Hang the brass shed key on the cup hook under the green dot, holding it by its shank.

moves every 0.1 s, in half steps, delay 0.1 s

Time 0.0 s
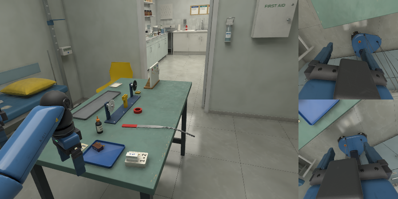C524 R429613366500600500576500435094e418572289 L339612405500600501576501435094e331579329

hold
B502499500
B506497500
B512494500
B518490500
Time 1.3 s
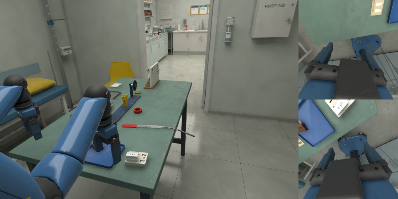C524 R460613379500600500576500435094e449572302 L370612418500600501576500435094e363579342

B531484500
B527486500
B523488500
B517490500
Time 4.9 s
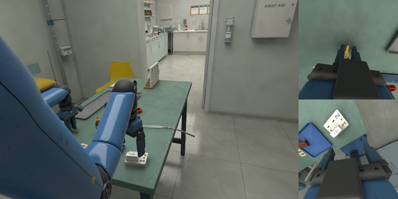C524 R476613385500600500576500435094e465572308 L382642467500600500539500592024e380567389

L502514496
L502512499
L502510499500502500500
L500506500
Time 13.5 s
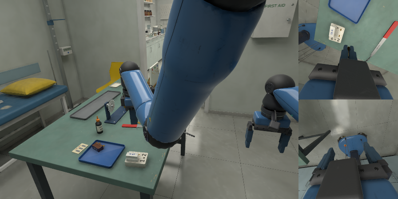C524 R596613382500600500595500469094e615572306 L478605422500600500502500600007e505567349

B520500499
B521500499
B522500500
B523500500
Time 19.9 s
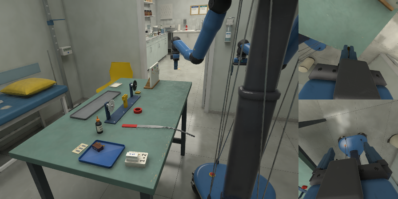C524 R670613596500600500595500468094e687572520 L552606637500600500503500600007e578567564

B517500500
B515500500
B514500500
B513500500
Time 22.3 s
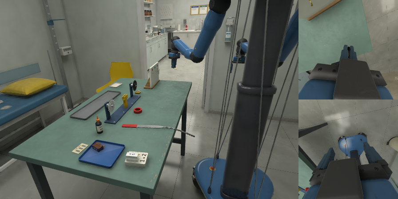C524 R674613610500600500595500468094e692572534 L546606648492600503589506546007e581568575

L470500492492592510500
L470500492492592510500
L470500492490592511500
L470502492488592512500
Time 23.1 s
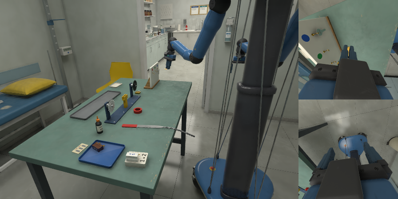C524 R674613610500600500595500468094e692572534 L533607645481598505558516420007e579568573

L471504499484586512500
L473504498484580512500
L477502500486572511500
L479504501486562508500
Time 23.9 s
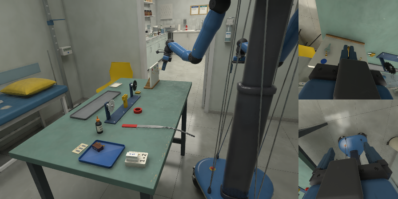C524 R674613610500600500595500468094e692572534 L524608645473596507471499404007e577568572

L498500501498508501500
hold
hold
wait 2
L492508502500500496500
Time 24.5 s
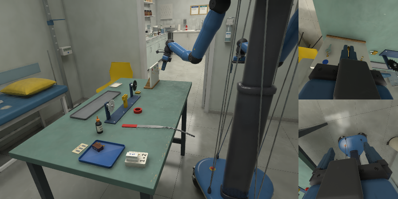C524 R674613610500600500595500468094e692572534 L524609645473596508468499405007e577568572

L484514508499500491500
L481516507498500489500
L485516507499502491500
L490512503
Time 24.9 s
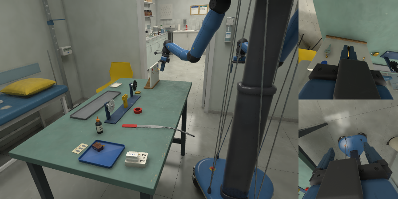C524 R674613610500600500595500468094e692572534 L521612646479598507468499405007e573566575

L494506501501500497500
L500502500499500498500
hold
hold
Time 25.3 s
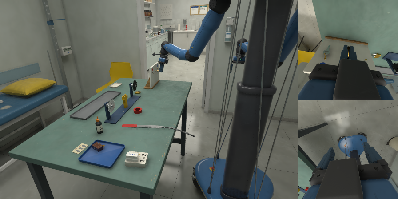C524 R674613610500600500595500468094e692572534 L520613647481598507467500406007e573565576

hold
hold
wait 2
L500502500
L500504500
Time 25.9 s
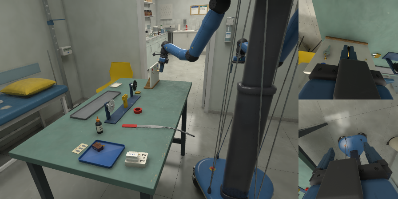C524 R674613610500600500595500468094e692572534 L520613647481598506467500406007e573565576

L500506500
L499508498
L499508498501498506500
L498508501504498511500
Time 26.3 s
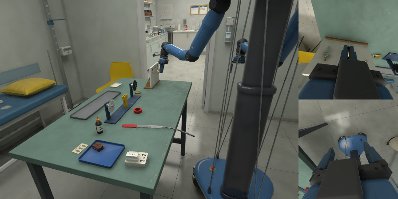C524 R674613610500600500595500468094e692572534 L519615647479598507468500405007e573566575

L497510502507500519500
L494512501509500527500
L494512501510500532500
L494510501512502535500
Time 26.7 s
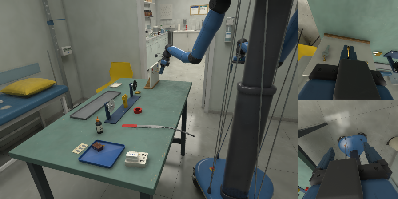C524 R674613610500600500595500468094e692572534 L518618647462592512468499405007e579570570

L492510502513502537500
L490510503513500537500
L489508504512500535500
L488508503512500535500
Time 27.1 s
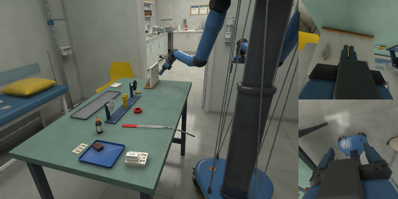C524 R674613610500600500595500468094e692572534 L516620648439577520468499405007e585573564

L488508503512500535500
L488506503512500535500
L488506503512500535500
L488504503513500534500
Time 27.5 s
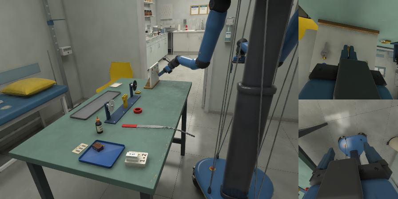C524 R674613610500600500595500468094e692572534 L513621649421556526468499405007e588575560

L489502504512500532500
L490502503509500527500
L495500503505502516500
hold
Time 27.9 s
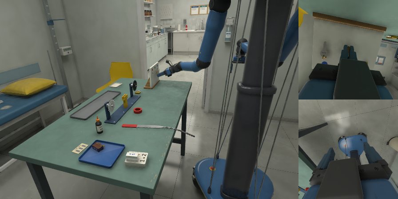C524 R674613610500600500595500468094e692572534 L512622650413538530468499405007e589575561

hold
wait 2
L499500498500498500523
hold
L500498500500500500500
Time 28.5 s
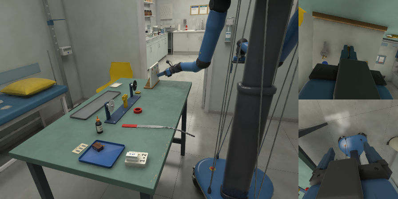C524 R674613610500600500595500468094e692572534 L511622650412538529468500405007e589574561

hold
hold
hold
L502500499
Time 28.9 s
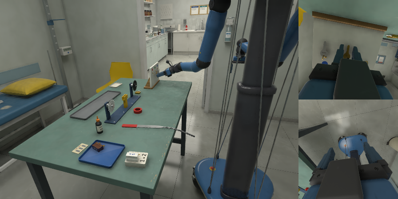C524 R674613610500600500595500468094e692572534 L511622650412538529468499405030e589575561

L506500499
L512498497
L525496492
L537494487
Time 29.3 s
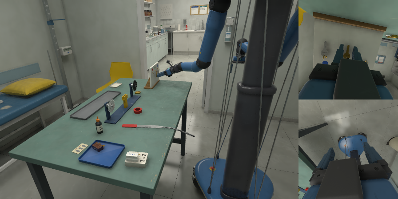C524 R674613610500600500595500468094e692572534 L513622649412538529468500405030e590575559

L546490484
L551486481
L551484481
L546484484
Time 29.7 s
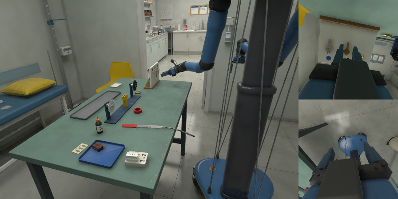C524 R674613610500600500595500468094e692572534 L524619645412538529468500405030e594577552

L533488489
L519492493
L508496498
hold
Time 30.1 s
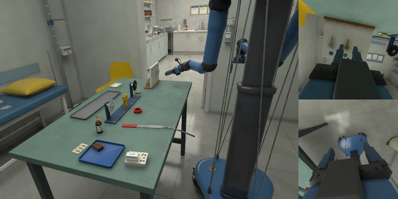C524 R674613610500600500595500468094e692572534 L530617643412538529468500405030e595578549

hold
hold
hold
hold
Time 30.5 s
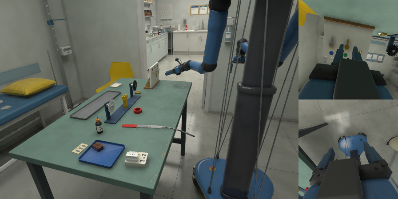C524 R674613610500600500595500468094e692572534 L530617643412538529468500405030e595578549

hold
hold
hold
hold
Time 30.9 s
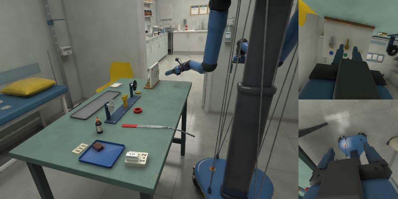C524 R674613610500600500595500468094e692572534 L530617643412538529468500405030e595578549

done
